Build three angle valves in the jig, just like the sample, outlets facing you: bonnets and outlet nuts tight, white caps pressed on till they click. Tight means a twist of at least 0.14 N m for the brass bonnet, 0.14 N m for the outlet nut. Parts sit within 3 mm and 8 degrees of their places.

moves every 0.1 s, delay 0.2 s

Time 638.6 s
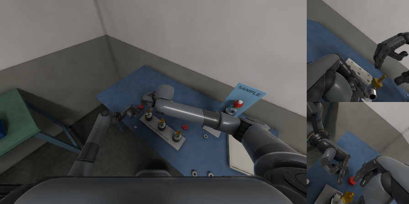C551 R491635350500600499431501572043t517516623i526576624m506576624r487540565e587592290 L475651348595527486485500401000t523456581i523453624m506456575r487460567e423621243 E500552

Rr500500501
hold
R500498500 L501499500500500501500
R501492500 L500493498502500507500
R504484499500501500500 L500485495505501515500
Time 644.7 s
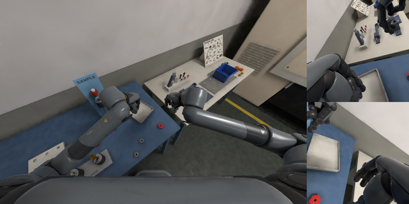C551 R525621338501600500465500594043t517517623i526577624m506576624r487540567e610584270 L473620337499600501462501408000t523456581i523453624m506456575r487460567e405611257 E500552

B492500507
B479499519
B465499532
R499496493501499500500 L498497493501499500500 B453498540
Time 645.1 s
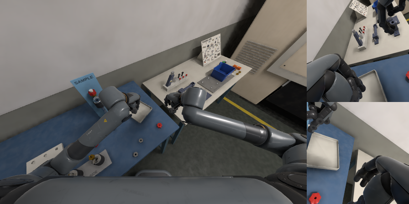C552 R524621338501600499465501594043t517517623i526577624m506576624r487540567e611584268 L472620336499600501462500408000t523456581i523453624m506456575r487460567e405611258 E500552

B445498546
R499498496 B443497549
B444497548
B449498543
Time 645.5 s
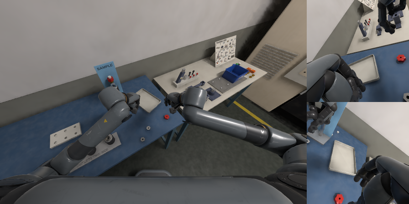C551 R524620339501600500464500593043t517517623i526577624m506576624r487540567e612584271 L472620337499600501462501407000t523456581i523453624m506456575r487460567e407611263 E500552

B459498533
R502501502 B472499523
L501501503 B486499510
R502502505 L502502505
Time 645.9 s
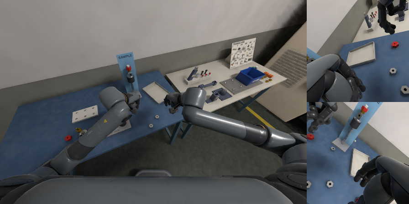C551 R524620339501600501464500593043t517517623i526577624m506576624r487540567e611584271 L472620338499600502462501407000t523456581i523453624m506456575r487460567e406612262 E500552

hold
hold
hold
hold
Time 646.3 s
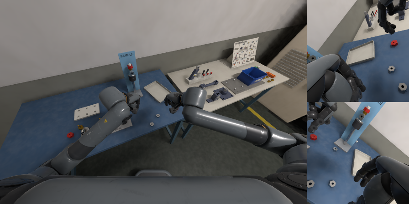C552 R524621338501600500464500593043t517517623i526577624m506576624r487540567e610583268 L472620337499600501462501407000t523456581i523453624m506456575r487460567e405611257 E500552

Li500498501 B500500500
Lt500499509i501487504m500500506
Lt497511532i503470505m500495525
Lt495538542i504453501m500470543
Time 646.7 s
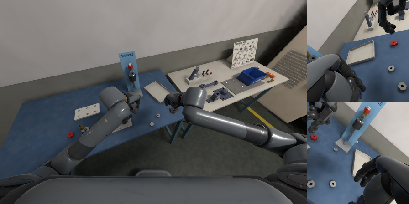C551 R524620339501600500464500593043t517517623i526577624m506576624r487540567e611584270 L473620337499600501462501407000t523456581i524452624m506456575r487460567e406612258 E500552

Lt494555531i504455497m500447541
Lt496546512m500448524
Li502482495m500464506
Lt500509498m500482500
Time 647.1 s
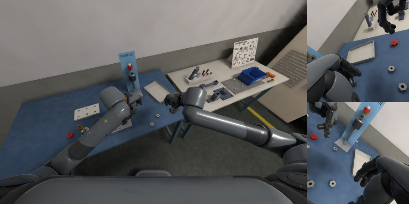C551 R524621338501600500464500593043t517517623i526577624m506576624r487540567e611584269 L473620337499600501462501407068t518497625i528407627m506420623r487460567e405611258 E500552

hold
hold
hold
hold
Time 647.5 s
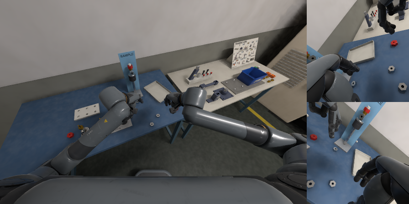C551 R524621338501600500464500593043t517517623i526577624m506576624r487540567e611584269 L473620337499600501462501407096t517513622i529398625m506393625r487460567e405611258 E500552

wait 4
L498505508500493500500t500493502i500499500m500502500
L495512517500485500500t500487502i500505500m500507500
L494518525500479500500t500483502i499510500m500512500
L493521531500473500500t500487500i499511500m500512500
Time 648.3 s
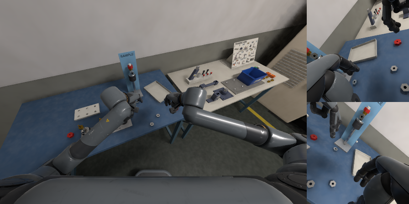C551 R524621339501600500464500593043t517517623i526577624m506576624r487540567e611584270 L472622340499600501469501405096t517510623i529398625m506394625r487460567e406612258 E500552

L491524536501468500500t500491499i499509499m500512500
L490528539501466500500t500490500i499510500m500512500
L490529541501464500500t499492500i499511500m500512500
L489529541501464500500t499493500i499510500m500512500
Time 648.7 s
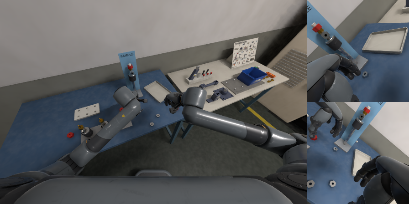C551 R524621338501600500464500593043t517517623i526577624m506576624r487540567e611584269 L468631354499600501512501401066t517493624i527411625m506409625r487460567e415615263 E500552

L489528541501464500500i500504500m500505500e533493531
L490528540500465500500t500497500i500503500m500505500e528486537
L491525536500469500500t500501500m500501500e520480539
L492522529501474501500t501500500i500502500m500502500r500500499e514478535
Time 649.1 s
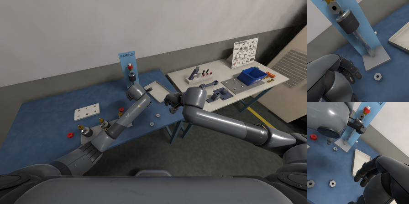C551 R524621338501600500464500593043t517517623i526577624m506576624r487540567e611584270 L464644372500600500562500421048t516485624i526421625m506421625r487460567e430615274 E500552

L494519518501484501500r500499500e507483524
L497516508501493500500t500498500i500501500m500501500r500500499e500490512
L498509502501497500500r500500501e498496504
hold
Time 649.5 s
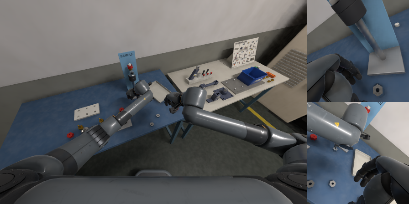C551 R524621338501600500464500593043t517517623i526577624m506576624r487540567e611584269 L461654382499600500583501444046t517485624i526423625m506423625r487459566e437606288 E500552

hold
hold
L502505503500501500500
L504510506500502500500
L505514508500502499500
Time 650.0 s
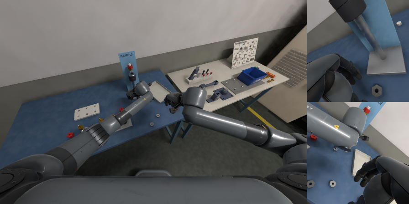C551 R524620338501600500464500593043t517517623i526577624m506576624r487540567e611584269 L461655383499600501584501446044t517484624i526424625m506423625r487460567e437605290 E500552

L506517509500502499500
L505518507500502500500
L503517505500502500500
L502514503
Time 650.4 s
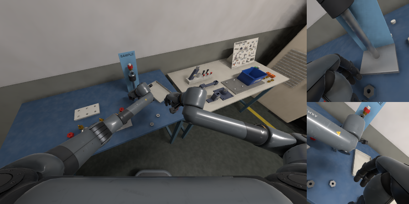C551 R524620338501600500464500593043t517517623i526577624m506576624r487540567e611584269 L463662386500600500583500443044t517484624i526424625m506423625r487460567e441603292 E500552

L501510501
L500505500
L500502500
hold
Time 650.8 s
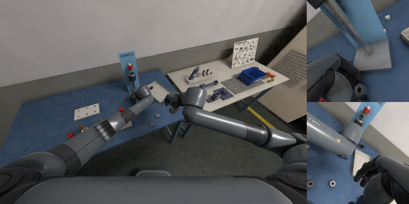C551 R524621338501600500464500593043t517517623i526577624m506576624r487540567e611584269 L464668387500600500582500442044t517484624i526424625m506423625r487460567e444602293 E500552

hold
L500500500t500497500i500503500m500503500
Lt500492500i499509500m500509500
Lt500488500i499513500m500512500
L500500500t500489500i499513500m500512500
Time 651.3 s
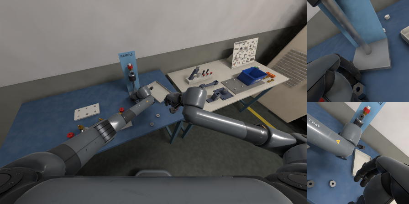C551 R524621338501600500464500593043t517517623i526577624m506576624r487540567e611584269 L464668388500600500581500442043t517483624i526424625m506424625r487460567e445602293 E500552

Lt500489500i499507500
Lt500500499i500502499m500501499
Lt501494498i500504498m500502498r500500499
Lt502488496i499507497m500506497r500500497
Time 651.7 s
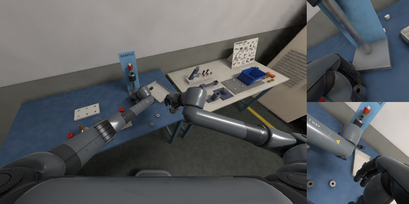C551 R524620338501600500464500593043t517517623i526577624m506576624r487540567e611584269 L464668388500600500581500442022t516474624i525436626m506435625r487460567e445602293 E500552

Lt502484495i499508497m500507497
Lt502485496i499508498r500500497
Lt501485496i499509498m500507498r500500497
Lr500500497
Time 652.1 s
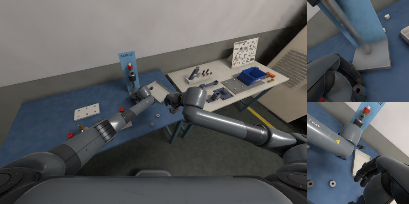C551 R524621338501600500464500593043t517517623i526577624m506576624r487540567e611584269 L464669388500600500581500442021t517473623i525436624m506435624r487460565e445602293 E500552

L500498500t501490498i500506499m500506499r500500497
L500491500t500491498i500504499m500506498r500500497
L500483499500502500500
L502474492500509500500r500499497
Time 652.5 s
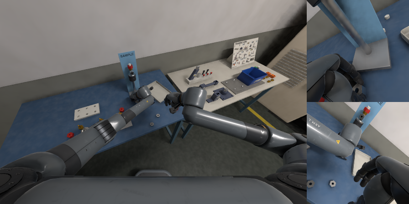C551 R524620338501600500464500593043t517517623i526577624m506576624r487540567e611584269 L464668388500600500581500442018t517472623i525439624m506435625r487460561e445602293 E500552

L503467484500517500500e466511484
L505463474500526500500t501490498e456512478
L507461467500534500500t501488497i500505498m500507497r500499499e452510474
L508460464499538500500t501486496e453504474
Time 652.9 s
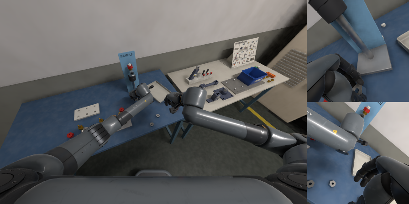C551 R524621338501600500464500593043t517517623i526577624m506576624r487540567e611584269 L465658384500600501573501432018t517472623i525439625m506436625r487459558e435605289 E500552

L509459464499539500500i500506498m500508497r500499499e456497478
L509459465500539500500e459492482
L509460466499538500500e463488486
L508464469499534500500e469486490
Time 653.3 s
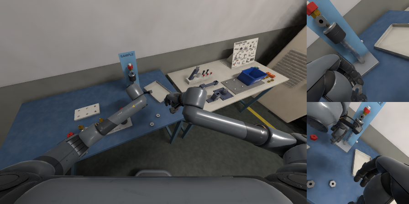C551 R524621339501600500464500593043t517517623i526577624m506576624r487540567e611584270 L468640370500600501527501404018t517472623i525439624m506436624r487458557e415607278 E500552

L507469473499529500500e474485493
L506476479499523500500
L504483486499516499500
L502491493499509499500
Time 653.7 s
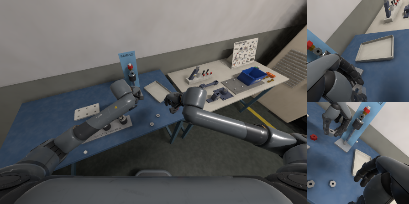C551 R524621339501600500464500593043t517517623i526577624m506576624r487540567e611584269 L471625356499600502477501403018t517472623i525439624m506436625r486457556e401602273 E500552

Lt500489497i500504499m500507497
Lt500491498i500503499m500506498
hold
B499500501
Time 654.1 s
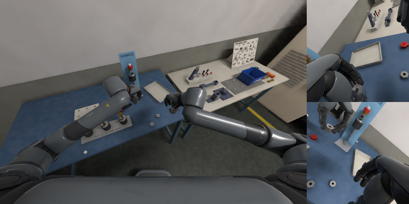C551 R524621338501600500464500593043t517517623i526577624m506576624r487540567e611584269 L472620352500600501462501408018t517472623i525439624m506436625r486457556e398599273 E500552

B495500511
B488500528
B481499546
R497498497 L497498496 B477499555
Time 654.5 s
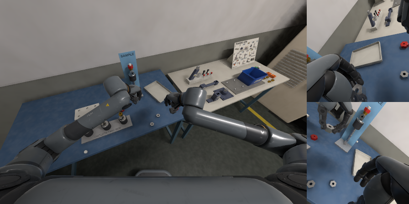C551 R524621338501600500464500593043t517517623i526577624m506576624r487540567e610584269 L472620352500600501462500408018t517472623i525439624m506435625r486457556e398599272 E500552

B477499554
B481499544
B487500529
hold
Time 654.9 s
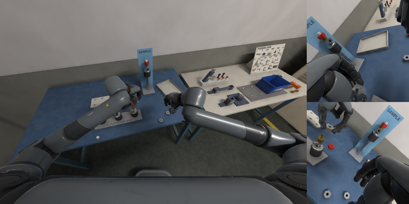C551 R524621339501600500464500593043t517517623i526577624m506576624r487540567e611584270 L472620352500600501462501408018t517472623i525439624m506435625r486457556e398599273 E500552

R504502503 L503502503
R502501502
L500500501
hold
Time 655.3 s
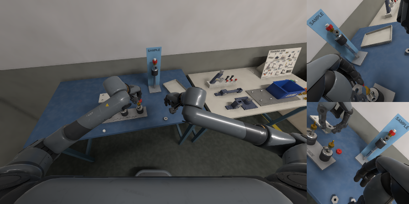C551 R524621339501600500464500593043t517517623i526577624m506576624r487540567e611584270 L472620352500600501462501408018t517472623i525439624m506435625r486457556e398599273 E500552

hold
hold
hold
L507508499503506501500
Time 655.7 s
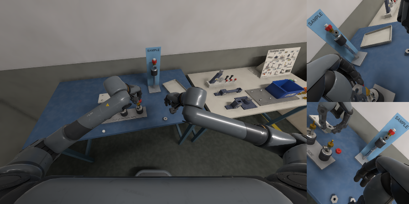C551 R524621339501600500464500593043t517517623i526577624m506576624r487540567e611584270 L472620352500600501462501408018t517472623i525439624m506435625r486457556e398599273 E500552

L513517497507514502500
L517525494511521504500t499490497m500507497
L520529492514526506500t499488497i500504499m500508497
L516529488517532509500t500487497i500505499
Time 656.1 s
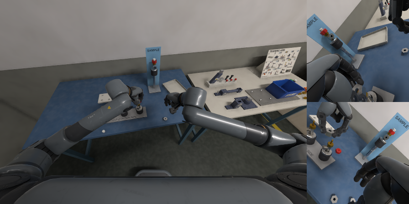C551 R524621338501600500464500593043t517517623i526577624m506576624r487540567e611584269 L475624352498600506453504412018t517472623i525439624m506435625r486457556e397600271 E500552

L509527483519536513500t501486496m500509496
L503522479519536516500
L499519478519535519500
L495517477519534523500
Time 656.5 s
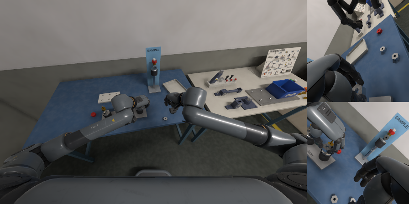C551 R524621338501600500464500593043t517517623i526577624m506576624r487540567e611584269 L482636347492595532417512445018t516472623i525439624m506435625r486457556e393598267 E500552

L493515476518532526500
L490514477516530528500
L488513479516528530500
L482513480515525533500
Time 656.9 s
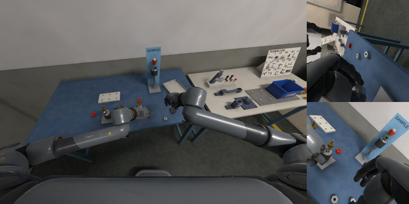C551 R524621338501600500464500593043t517517623i526577624m506576624r487540567e611584269 L480643338487577563401488494018t516471623i525439624m506435624r486457556e386590267 E500552

L475512482514523535500t500489497i500504499m500508497
L467510486512520536500t500491498i500503499m500507497
L460509489510517536500t500489497i500504499m500508497
L453507493508514535500t501487497m500509497
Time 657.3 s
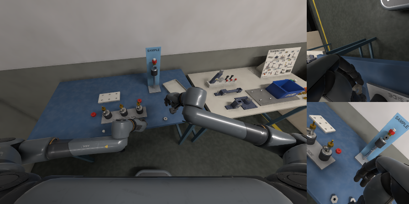C551 R524621338501600500464500593043t517517623i526577624m506576624r487540567e611584269 L472647330484552584423440522018t516471623i525439625m506435624r486457556e383583269 E500552

L446505497506511533500t501486496i500505498m500509496
L442503501504508529500
L440501504503506526500
L440501506502505525500t501489497i500503499m500508497
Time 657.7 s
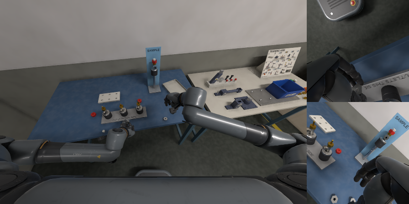C551 R524621338501600500464500593043t517517623i526577624m506576624r487540567e611584269 L452650328483531594470408525018t516471623i525439625m506435624r486457556e379577268 E500552

L442501507502505524500t500492498i500502500m500507498e492479494
L450500509501504520500
L460500513501502516500
L476501517501501509500i500503499
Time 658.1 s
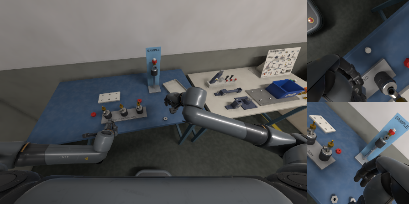C551 R524621338501600500464500593043t517517623i526577624m506576624r487540567e611584270 L426650330482520596509403522018t516472623i525439624m506435624r486457556e374567264 E500552

L490500518
L498499512t500491498m500508497
Lm500507497
hold
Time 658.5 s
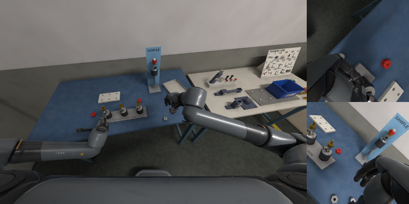C551 R524621338501600500464500593043t517517623i526577624m506576624r487540567e611584269 L414650337482516597524405520018t516472623i525439625m506435625r486457556e374564265 E500552

hold
hold
L501500502499497500500
L503500504499495501500
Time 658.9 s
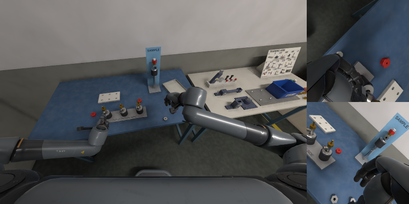C551 R524621339501600500464500593043t517517623i526577624m506576624r487540567e611584270 L414650338482516597524405520018t516472623i525439624m506435624r486457556e374564265 E500552

L504499505500494501500
L503498504500494501500
L501499504
L499500504
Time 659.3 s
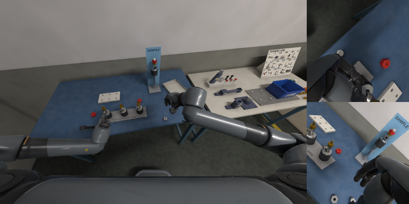C551 R524621338501600500464500593043t517517623i526577624m506576624r487540567e611584269 L415650339476516596524405522018t516472623i525439624m506435624r486457556e375566267 E500552

hold
hold
hold
L500499500500501500500
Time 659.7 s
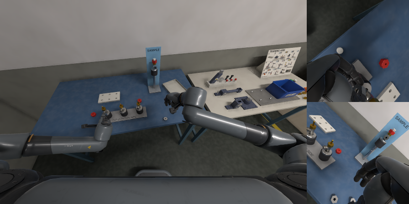C551 R524621338501600500464500593043t517517623i526577624m506576624r487540567e611584269 L415649341473516595524406523018t516472623i525439624m506435624r486457556e376567269 E500552

L499499500500503500500
L498500501
L498500503
L499500504
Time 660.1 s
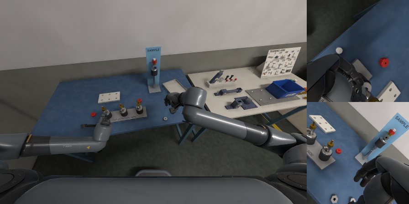C551 R524621338501600500464500593043t517517623i526577624m506576624r487540567e611584269 L415649341476517596524406522018t516472623i525439624m506435624r486457556e376566268 E500552

L500500503
L500501502502500501500
L499501502505500501500
L499503502508500502500
